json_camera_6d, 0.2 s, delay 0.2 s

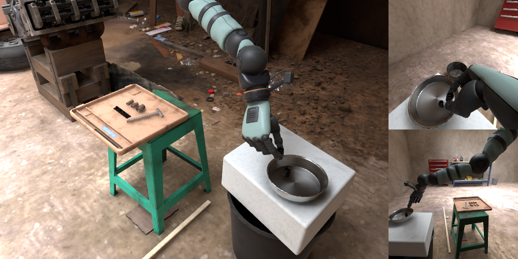R 210 57 790, 52 73 44, -44 67 -59, 5, tips 15 31 125, 21 58 126, 5 44 64, -12 43 57, -28 40 52. Base. Camera 996, 0 -80 -59
{"arm": {"position": [0.210, 0.057, 0.790], "rotation": [0.729, -0.113, -0.675, -0.443, 0.674, -0.591], "gripper": 0.005, "thumb": [0.015, 0.031, 0.125], "index": [0.021, 0.058, 0.126], "middle": [0.005, 0.044, 0.064], "ring": [-0.012, 0.043, 0.057], "little": [-0.028, 0.040, 0.052]}, "base": [0.000, 0.000, 0.000]}

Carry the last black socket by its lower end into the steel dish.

{"arm": {"position": [0.214, 0.089, 0.806], "rotation": [0.721, -0.114, -0.684, -0.449, 0.675, -0.586], "gripper": 0.000, "thumb": [0.017, 0.038, 0.123], "index": [0.020, 0.050, 0.123], "middle": [0.005, 0.044, 0.066], "ring": [-0.012, 0.041, 0.059], "little": [-0.028, 0.039, 0.052]}, "base": [0.000, 0.000, 0.000]}
